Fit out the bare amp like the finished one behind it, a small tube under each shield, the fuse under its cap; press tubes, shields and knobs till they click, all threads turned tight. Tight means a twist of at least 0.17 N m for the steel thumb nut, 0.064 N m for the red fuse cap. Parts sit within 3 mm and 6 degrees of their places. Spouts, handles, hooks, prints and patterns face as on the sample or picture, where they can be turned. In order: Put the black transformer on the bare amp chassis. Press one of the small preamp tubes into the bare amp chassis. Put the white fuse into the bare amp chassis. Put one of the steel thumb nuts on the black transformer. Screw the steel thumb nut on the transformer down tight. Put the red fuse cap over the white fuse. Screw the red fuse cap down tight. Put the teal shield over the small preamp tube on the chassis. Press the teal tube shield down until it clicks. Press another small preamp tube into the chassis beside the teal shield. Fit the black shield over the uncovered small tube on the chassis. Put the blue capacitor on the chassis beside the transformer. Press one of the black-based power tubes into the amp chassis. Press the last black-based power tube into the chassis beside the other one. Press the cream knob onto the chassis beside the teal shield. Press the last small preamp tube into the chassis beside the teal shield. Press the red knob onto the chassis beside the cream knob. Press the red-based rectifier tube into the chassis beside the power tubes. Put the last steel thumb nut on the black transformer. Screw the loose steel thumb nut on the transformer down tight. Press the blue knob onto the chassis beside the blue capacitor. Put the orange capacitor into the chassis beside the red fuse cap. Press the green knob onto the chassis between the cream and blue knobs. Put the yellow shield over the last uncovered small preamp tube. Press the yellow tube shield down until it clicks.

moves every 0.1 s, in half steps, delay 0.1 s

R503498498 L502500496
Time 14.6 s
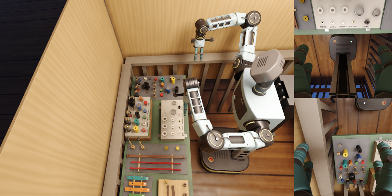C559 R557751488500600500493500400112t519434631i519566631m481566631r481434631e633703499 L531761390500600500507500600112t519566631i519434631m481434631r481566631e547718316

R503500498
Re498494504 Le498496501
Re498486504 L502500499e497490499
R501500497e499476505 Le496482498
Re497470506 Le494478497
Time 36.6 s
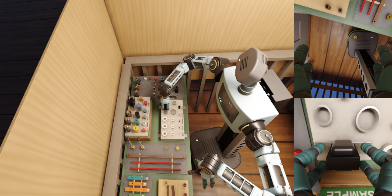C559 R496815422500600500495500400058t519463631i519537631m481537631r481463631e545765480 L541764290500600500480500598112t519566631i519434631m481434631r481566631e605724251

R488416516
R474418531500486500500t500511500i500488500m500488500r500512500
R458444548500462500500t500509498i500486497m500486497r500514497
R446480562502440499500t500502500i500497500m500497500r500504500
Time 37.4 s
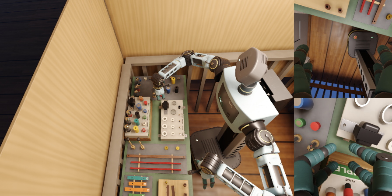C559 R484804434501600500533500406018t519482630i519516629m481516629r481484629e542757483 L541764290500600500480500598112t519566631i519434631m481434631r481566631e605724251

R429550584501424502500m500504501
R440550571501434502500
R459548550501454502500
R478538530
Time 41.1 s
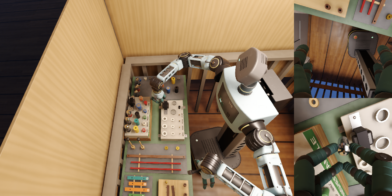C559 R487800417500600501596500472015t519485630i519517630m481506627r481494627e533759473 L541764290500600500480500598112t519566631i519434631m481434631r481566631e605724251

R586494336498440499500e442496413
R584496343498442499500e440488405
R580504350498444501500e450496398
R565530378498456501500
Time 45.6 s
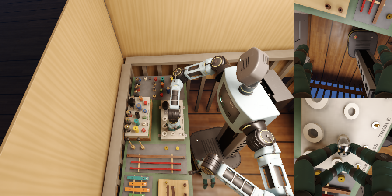C559 R507817375500600502598500522013t519487629i519516630m481505626r481495626e524764449 L541765290500600500480500598112t519566631i519434631m481434631r481566631e605723251

R501494504t500499500i500501500m500501500r500499500
Rt500497500i500503500m500503500r500497500
R503494503t500496500i500504500m500504500r500496500
R503494503
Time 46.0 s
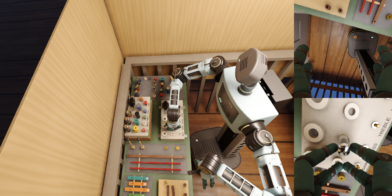C559 R507816375500600501598499522020t519483630i519520630m481508627r481492627e524764450 L541764290500600500480500598112t519566631i519434631m481434631r481566631e605724251

R501490504t500498500i500501500
R502472506i500499500m500506502r500494502
R501452516498496501500t500501501i500497501m500507504r500493504
R501442546498478501500r500494504
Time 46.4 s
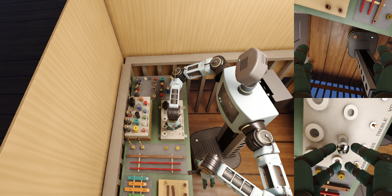C559 R507812376500600500598500522022t519481630i519520630m481513628r481487628e524762451 L541764290500600500480500598112t519566631i519434631m481434631r481566631e605723251

R504446580498456499500i500497501
R504466610497434497500i500497499m500498500r500502500
R505484626496422495500t500509497i500486495m500486495r500515495
R505500634496414495500t500502500i500495499m500496499r500505499
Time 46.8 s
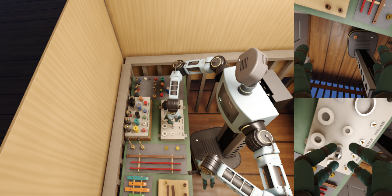C559 R508806391501600499586499550014t519484630i519515630m481513630r481487630e526756466 L541764290500600500480500598112t519566631i519434631m481434631r481566631e605723251

R506506636496412495500t500508497i500486495m500488495r500512495
R506508636498410494500t500496502i500506503m500508503r500491503
R505508634498410494500r500491503
R505508634496410495500
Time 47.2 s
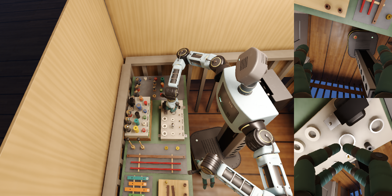C559 R508807413505600498551499586010t519486630i519512630m481512630r481488630e537748484 L541764290500600500480500598112t519566631i519434631m481434631r481566631e605723251

R503508635496410493500
R503508635496410495500
R503506635498410494500
R505506634501410496500
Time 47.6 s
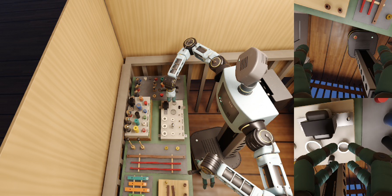C559 R509808435509600499503500600016t519484631i519516631m481516631r481484631e549738495 L541764290500600500480500598112t519566631i519434631m481434631r481566631e605723251

R505508634505410494500
R505508634505410496500
R505508634507410496500
R505508634507410496500
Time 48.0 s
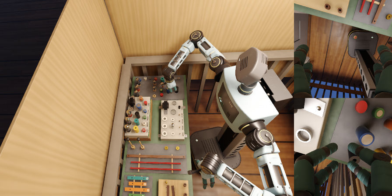C559 R510810457510599506454499589016t519484631i519516631m481516631r481484631e559730500 L541764290500600500480500598112t519566631i519434631m481434631r481566631e605723251

R505506634507410496500
R507506634507410496500
R507508634507410496500
R508508636507410496500
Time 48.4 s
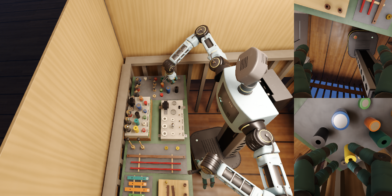C559 R510811477508599513420498560016t519484631i519516631m481516631r481484631e565724502 L541764290500600500480500598112t519566631i519434631m481434631r481566631e605723251

R507510634507412496500e539470503
R505526620505422496500
R505546599506438498500
R503558566504460499500
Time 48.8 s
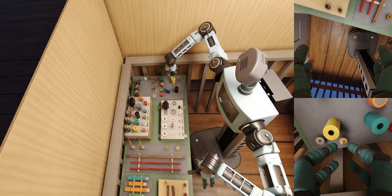C559 R511815500502598519401500514016t519484631i519516631m481516631r481484631e572719503 L541764290500600500480500598112t519566631i519434631m481434631r481566631e605724251

R504558534
R503542511
hold
hold
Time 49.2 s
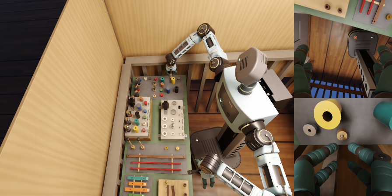C559 R511823504501598520400500504016t519484631i519516631m481516631r481484631e570721503 L541764290500600500480500598112t519566631i519434631m481434631r481566631e605724251

hold
hold
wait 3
R501498496
hold
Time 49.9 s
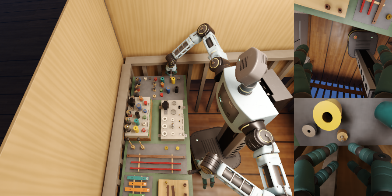C559 R511823504501598520400500505016t519484631i519516631m481516631r481484631e569721503 L541764290500600500480500598112t519566631i519434631m481434631r481566631e605724251

hold
hold
hold
R504508501
R504516501502500499500
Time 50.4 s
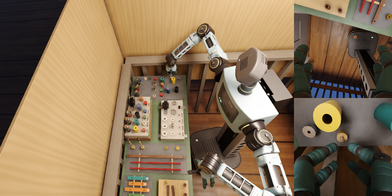C559 R511823504501598520400500505016t519484631i519516631m481516631r481484631e569722503 L541764290500600500480500598112t519566631i519434631m481434631r481566631e605724251

R504524501
R504524501t500505500i500494500m500495500r500505500
R502518501
R502512501t500505500i500494500m500495500r500505500
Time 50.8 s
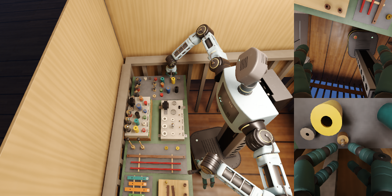C559 R511827504501598521400500505012t519486631i519514631m481514631r481486631e568723503 L541764290500600500480500598112t519566631i519434631m481434631r481566631e605724251

R502506499t500505500i500494500m500495500r500505500
Rt500505500i500494500m500495500r500505500
Rt500501500i500499500m500495500r500505500
Rt500499500m500495500r500505500
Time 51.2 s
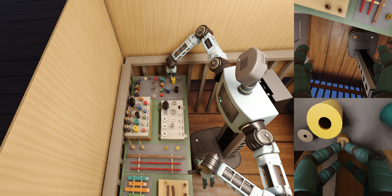C559 R511828504501598521400500505003t519490632i519509632m481508631r481491631e567724503 L541764290500600500480500598112t519566631i519434631m481434631r481566631e605724251

R502498499t500504498i500493497m500496498r500504498
R502494499t500508497i500487495m500492496r500508496
R502480499t500510496i500484493m500489493r500512493
R501460498m500489494
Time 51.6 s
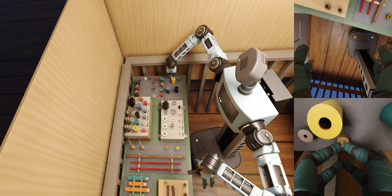C559 R511828504501598521400500505001t519491631i519508632m481506631r481494631e568724503 L541764290500600500480500598112t519566631i519434631m481434631r481566631e605724251

R504436493t500509496
R505418484
R509410455500506500500
R514416423500514500500
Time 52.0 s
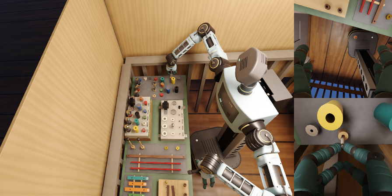C559 R512817503501598521400500505000t519491631i519508632m481506630r481494630e572718503 L541764290500600500480500598112t519566631i519434631m481434631r481566631e605724251

R520440387499524498500
R525466363499532498500
R527484343499538498500
R528492332500542500500
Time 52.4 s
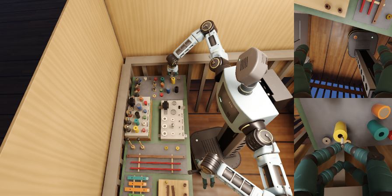C559 R514808484504598521402500518000t519491631i519508632m481506630r481494630e571718503 L541764290500600500480500598112t519566631i519434631m481434631r481566631e605724251

R529496328500542500500
R533498327498542501500
R532496325498542501500e407592470
R531496327498542501500
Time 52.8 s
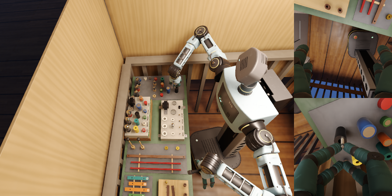C559 R519808456508598520409500541000t519491631i519508632m481506630r481494630e559731500 L541764290500600500480500598112t519566631i519434631m481434631r481566631e605724251

R528496332500540500500
R527498348500536500500
R523508382498528501500
R516518422498518501500
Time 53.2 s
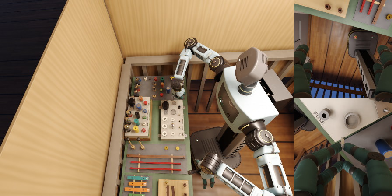C559 R523807429512598518420499559000t519491631i519508632m481506630r481494630e543746489 L541764290500600500480500598112t519566631i519434631m481434631r481566631e605724251

R511518459
hold
hold
hold
